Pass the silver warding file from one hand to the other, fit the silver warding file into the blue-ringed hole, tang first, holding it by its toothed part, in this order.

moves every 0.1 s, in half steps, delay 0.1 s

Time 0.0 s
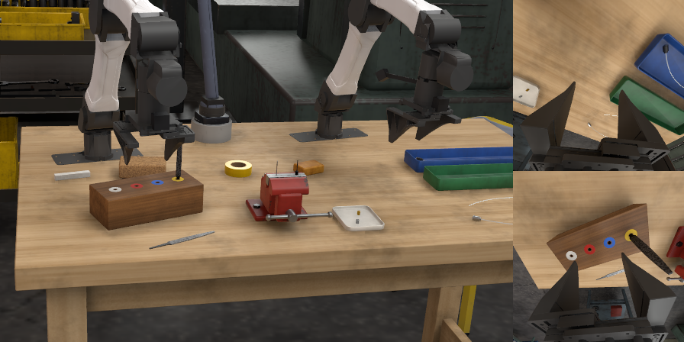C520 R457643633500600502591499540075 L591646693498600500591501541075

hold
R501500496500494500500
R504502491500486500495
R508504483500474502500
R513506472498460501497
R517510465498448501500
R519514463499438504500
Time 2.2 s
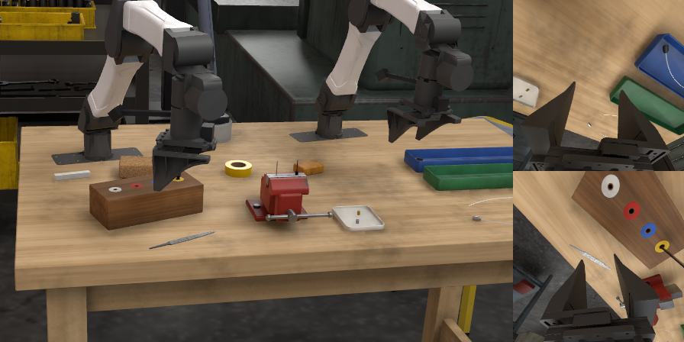C520 R466648613499600496505504600051 L591646693498600500591501541075

R526530451496428501495
R527532449496428501500
R528538451496430501500
R528542453498432501500
R527542457498436500495
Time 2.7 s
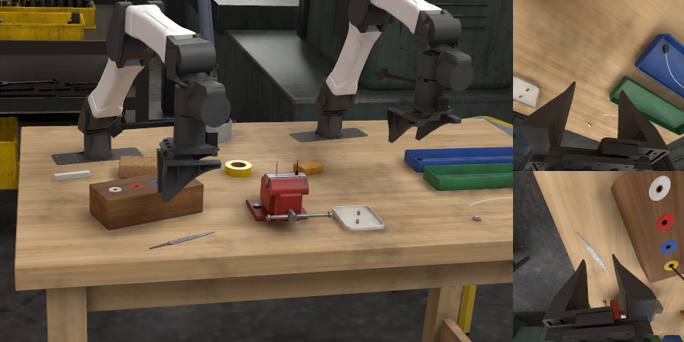C520 R469651607500600494470506595046 L591646693498600500591501541075

R523540464498444500500
R520538470500452500500
R516536477500462500500
R514536485502470500495
R511534490504478501500
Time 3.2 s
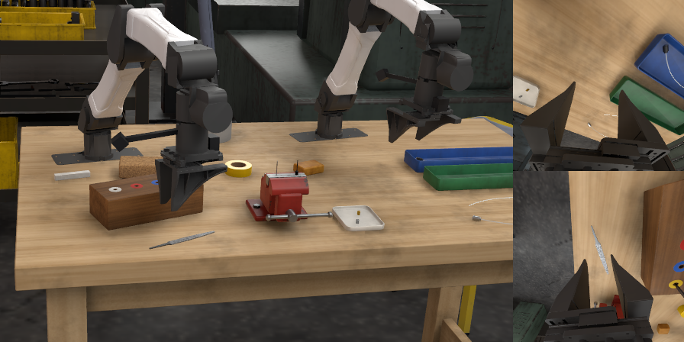C520 R472653601502600492446508584036 L591646693498600500591501541075

hold
hold
hold
R504528499504494499500
hold
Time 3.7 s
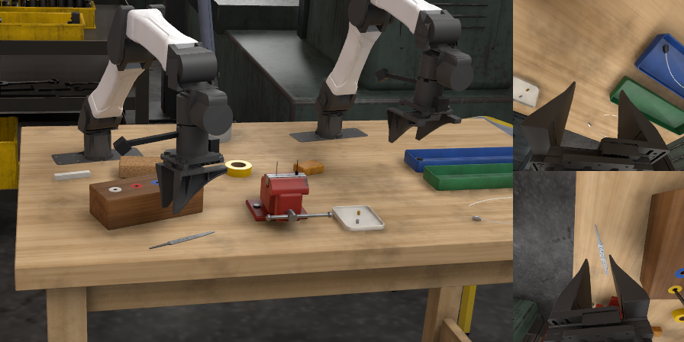C520 R472654601503600492441508580036 L591646693498600500591501541075

hold
R504530499
R506544501508496502500
R508564502510494502496
R515588506514492503500
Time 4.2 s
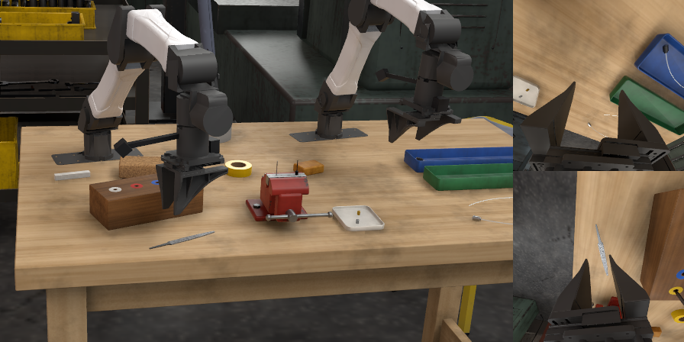C520 R472655600503600492440508580036 L591646693498600500591501541075

R521604507516490504494
R524598502514490503500
R526582496510490500500
R518568500508492500500
R513560507508492500500
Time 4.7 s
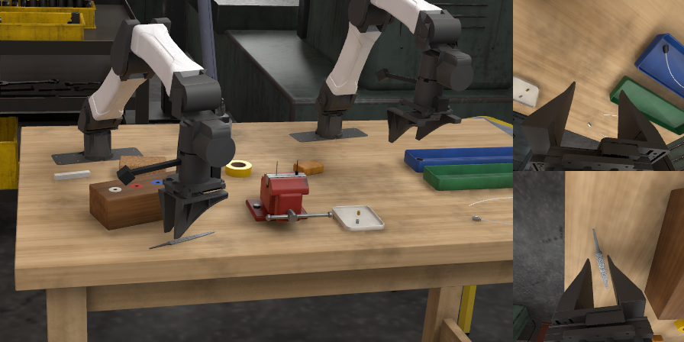C520 R474667601500600499438501579030 L591646693498600500591501541075

R511552507
R506552508
R506550510
hold
R506544508506496501470
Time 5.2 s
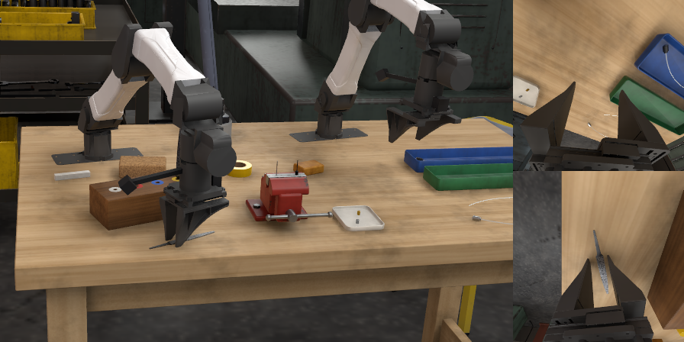C520 R474670601501600499437501578030 L591646693498600500591501541075

hold
hold
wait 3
R504520507504496501500 L482494489494500501500
R503492505504498499500 L460486476485502503496
R504454509503504495500 L430474457472502506500
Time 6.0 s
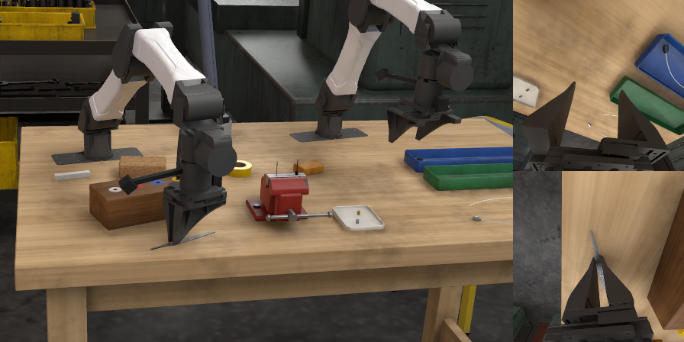C520 R474670601500600499437501578011 L591646693498600500591501541075

R507418514505510487500 L399460439459504507500
R515400522506518475500 L377446423448504510500
R521396532508526465500 L368436415442504511496
R522400546512532458500 L367436412439502512500
R521398550514536452500 L371440413441500515500
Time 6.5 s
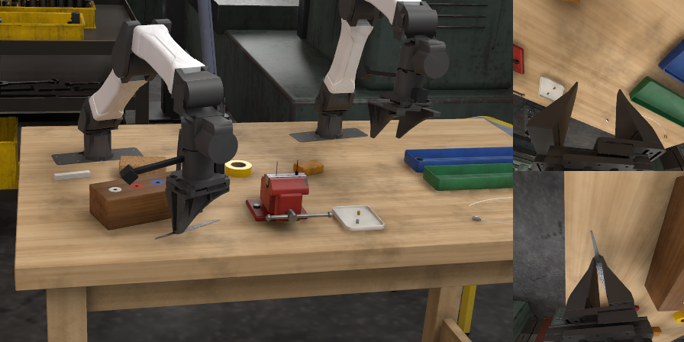C520 R476663602506600501440503580011 L577641685496599485593509536067

R521400550515538448500 L371444413441500515500
R520408554516538448500 L373442412441500515496
R524418555519538447500 L372440410440500517500
R529422552517538446500 L370436407440500517500
R534420547515538446500 L370434407439500516500
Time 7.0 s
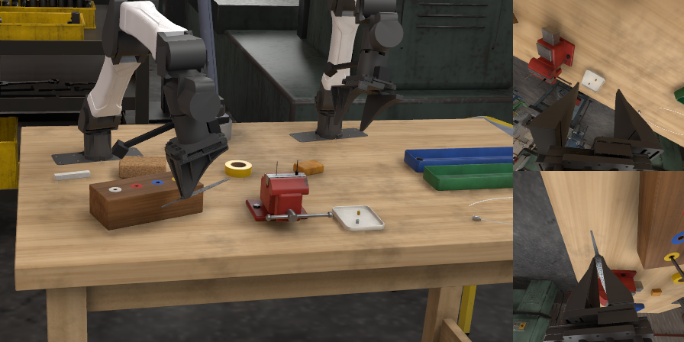C520 R478649610530595505457509590011 L555633673490590457593523527063

R537416542514540444500 L372432408439500516495
R538412538512540443500 L374432410439500516500
R539410536512540443500 L377428411439498514500
R537412536512538443500 L380424409437498514500
R537412534512538443500 L380422409437498514496
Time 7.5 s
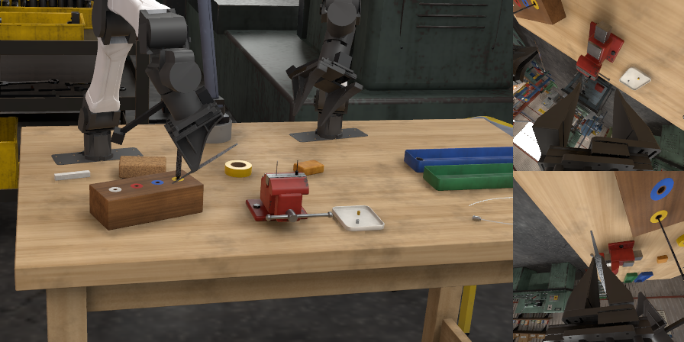C520 R482639618554584505479508597011 L532626660481573435592537514058

R535412533512538443500 L380422408437498514500
R535412533512538443500 L382428408439498514500
R534414529509534445500 L390442412445498514500
R531418524508532449500 L401458417452496511496
R529428517507526454500 L419466427461496509500
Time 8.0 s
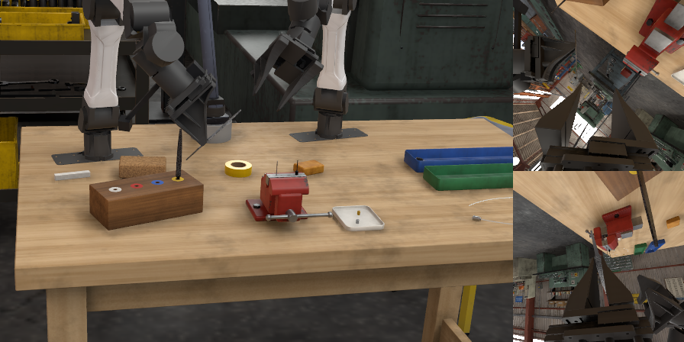C520 R486628626574567497501504600011 L510614647474547416589545497054

R524438510505522462500 L434464439465496510500
R519450505505516470500 L452458450469496509500
R516458502504512476500 L465454457473496510496
R510466500500510482500 L473456465
R506474501499506485500 L480464473482496506500
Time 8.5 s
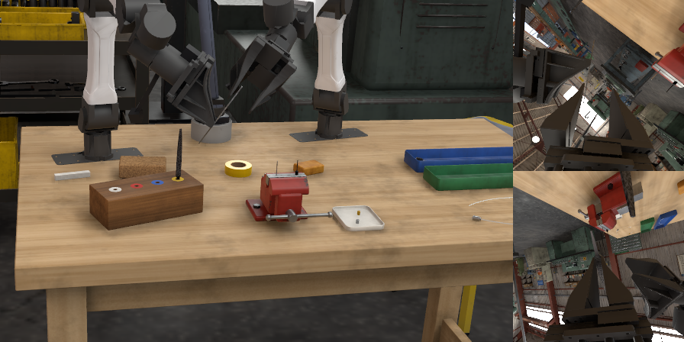C520 R489621628584553490513498599011 L499612640472533410588546489046

R503478503
hold
hold
hold
L487504476499498498496
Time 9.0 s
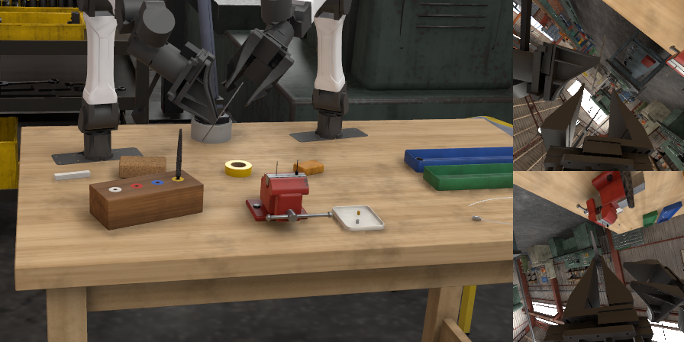C520 R490619628586550488515497599011 L497608638472527408587547488046

L481514467500498492493
L474516453500498490500
L470520444501498488496
L469526441
L473528442503500488497
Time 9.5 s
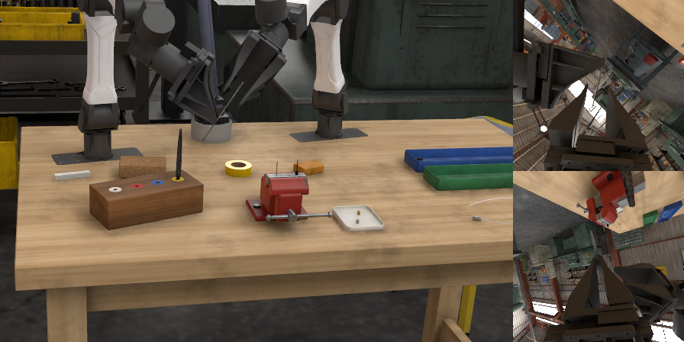C520 R490619628586550488516497599011 L494608632473526407588546487035

L480532446504502491500
L488532456506504493496
L494530466
L496524474
hold
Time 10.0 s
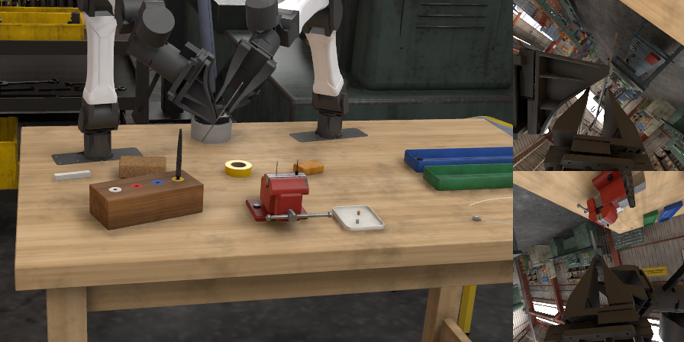C520 R490619628586550488516497599011 L491610624473526407589544487028

L496522489505502497500
L500522492
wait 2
L499522494505502497472
hold
R501484506498500493500
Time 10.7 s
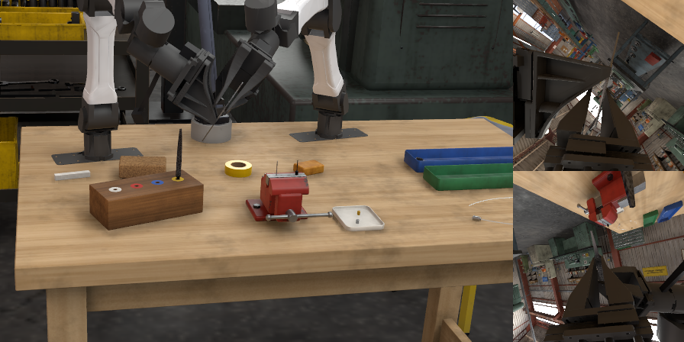C520 R490619628586550488516497599011 L491610623474526407589543487010

hold
L493516494
hold
hold
R501484504498500493525
hold
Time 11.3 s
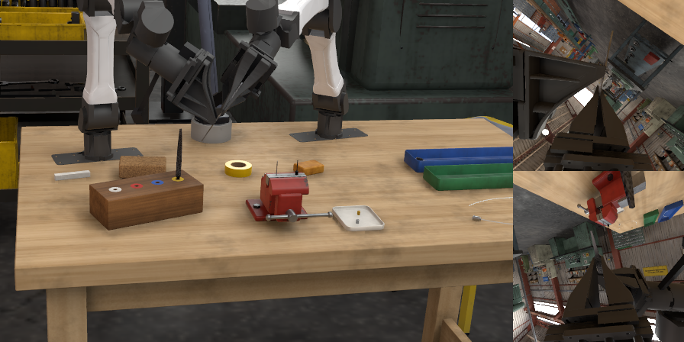C520 R490619628586550488516497599011 L492611623474527407590543487001

R501484506
hold
R496484507 L491514494502502499500
R479478509 L485512492502498492500
R455474508498500500500 L475512492500494484500
R418488499500506508500 L462512489498486473500
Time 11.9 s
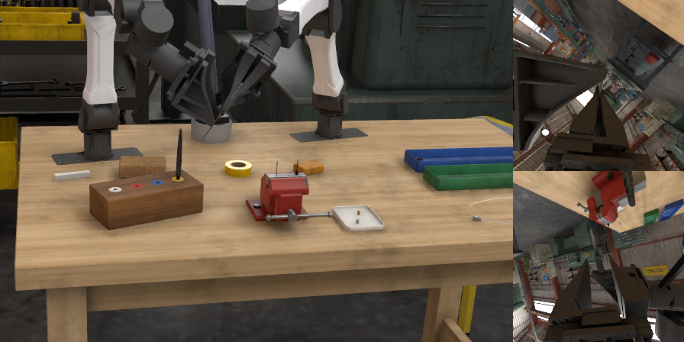C520 R490619628586549487516497599036 L491611623473527408590543487001

R385512489501510521500 L447514491497480460500
R369536479503514532500 L434522499496476450500
R363552471503516540500 L430536508497474444500
R362568465503518546500 L426558523498474440500
R361582461504518550500 L425578540499474442500
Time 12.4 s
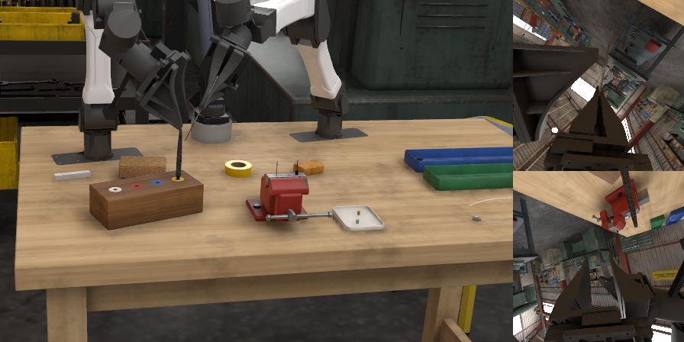C520 R473621624580557481524497597036 L480608621484525405595529491001

R366590458506518551500 L429590549500478447500
R376586460507516547500 L436592553501484455500
R393570464504514542500 L450580544500488465500
R413554469502510535500 L468564529498490475500
R432538475500508527500 L484552515
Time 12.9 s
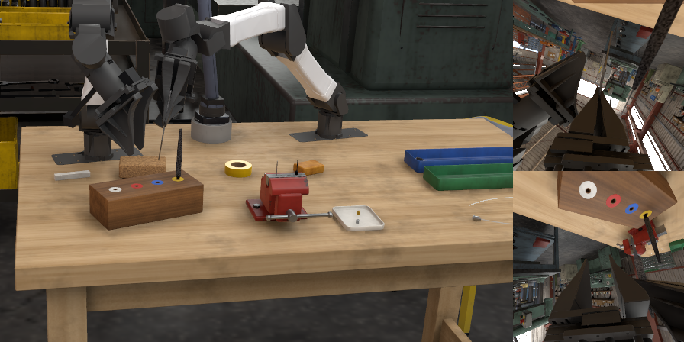C520 R453635618562574476535501593036 L464620630496527404600504498001

R449526480499504520500 L498552501
R463518485501504515500 L503554495
R472514487
hold
R485506492501500506500
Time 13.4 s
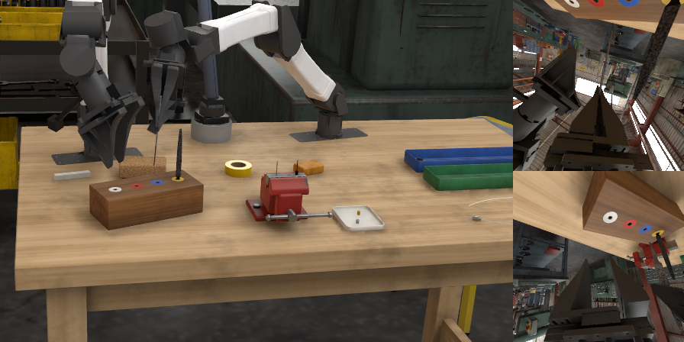C520 R445639616553580474539504592036 L462623633500526403600500500001

hold
L503536495
hold
hold
L501552494505500489500
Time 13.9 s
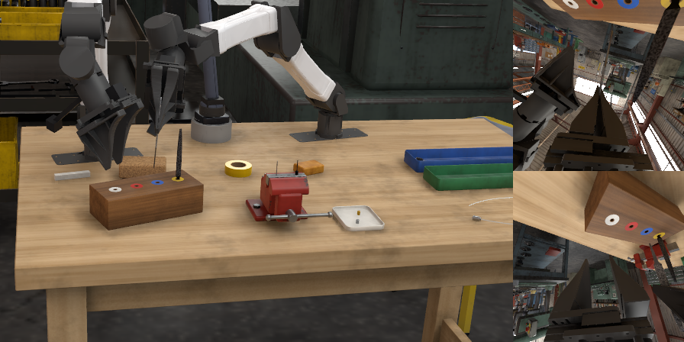C520 R444640615553581474539505592036 L462624633500525403600500500001

L502562492508502483500
L500570492509502481500
L500574492509502481500
hold
L501544494
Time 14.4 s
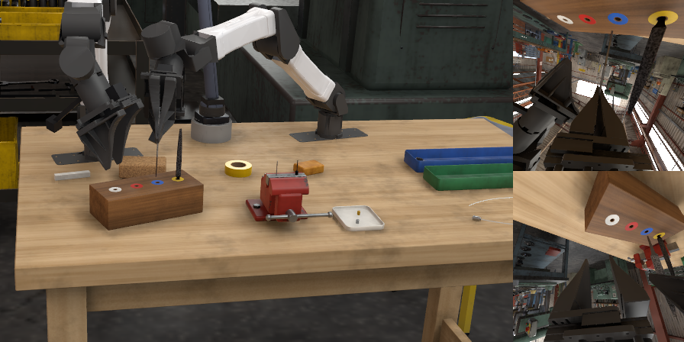C520 R444640615552581474539505592036 L462629632501528404600494499001

hold
hold
L501522496
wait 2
L499534496503500495500
L499546496505500495500
L499552496
L499558496
L501566494505496495500
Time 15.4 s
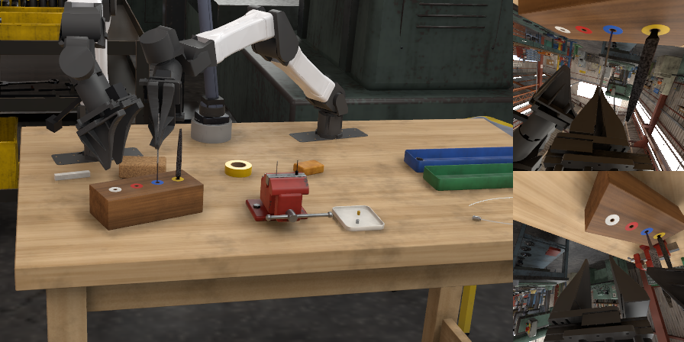C520 R444640615552581474539505592036 L462631632501528404600492499001

L503572495505494497500
L505578495504492499500
L509582496
L511584498504492499500
L511584498504492499500
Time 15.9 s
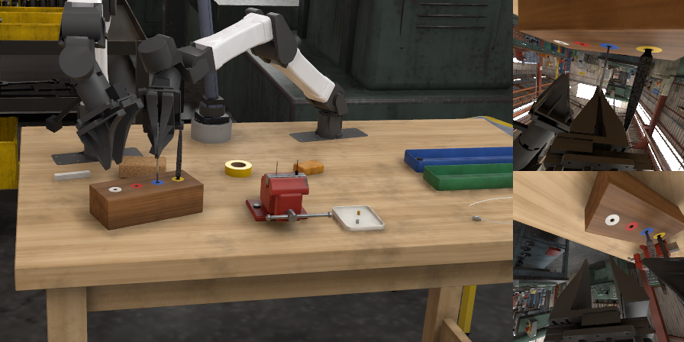C520 R444640615552581474539505592036 L462637632502530405600492500001

L512584501505492495500
L514588501508494492500
L516588504
L516588502
hold
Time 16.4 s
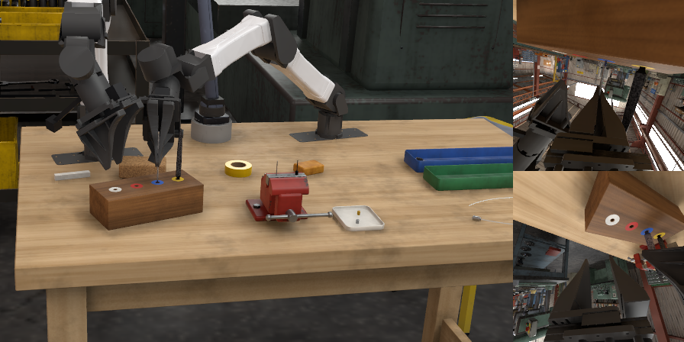C520 R444640615552581474539505592036 L462640632504529404600493502001

hold
L508554500508500494500
L504526499505500497516
L502520499504500499500
hold
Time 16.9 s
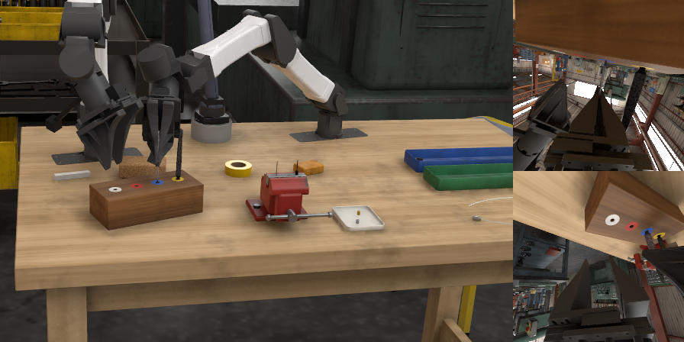C520 R444640615552581474539505592036 L462640632505528404600493503012

hold
L502518500
L504504511502500500500
L504488526499498504500
L503478546
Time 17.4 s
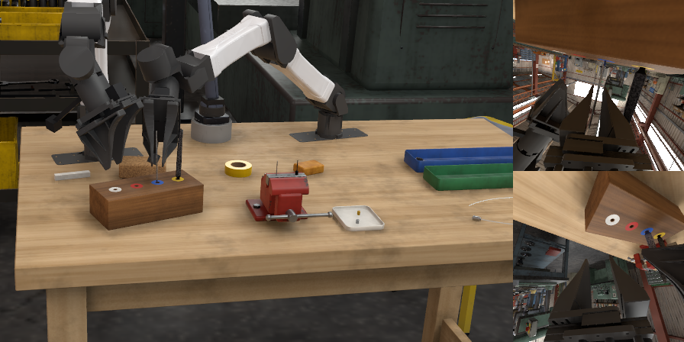C520 R444640615552581474539505592036 L462640632504528404600493503017

L503462564499498504500
L499430580495498505500
L495406591492498506500
L497402592
L501414582492496506515
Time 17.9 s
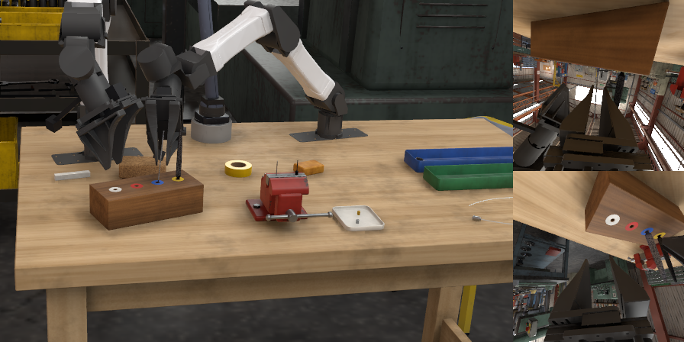C520 R444640615552581474539505592036 L462641644504532405599490501017

L509436566
L515458551
L518476535
hold
hold
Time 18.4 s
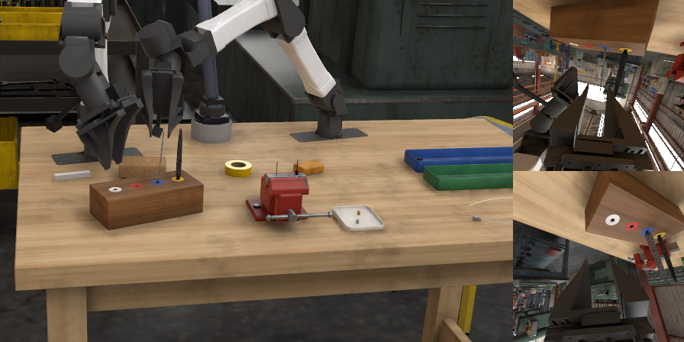C520 R444640615552581474539505592036 L460632653503529404600493501032

L513480513
hold
hold
hold
hold
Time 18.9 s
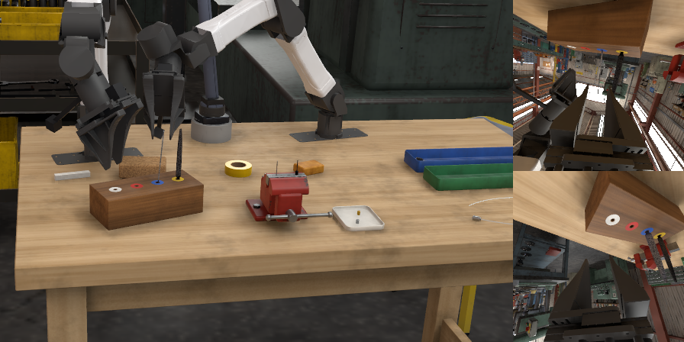C520 R444640615552581474539505592036 L461633653504530405600491502032

hold
hold
hold
hold
hold
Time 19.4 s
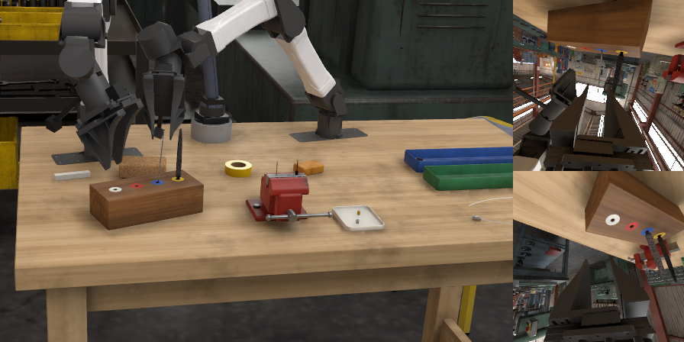C520 R444640615552581474539505592036 L461633653504530405600491502032

done
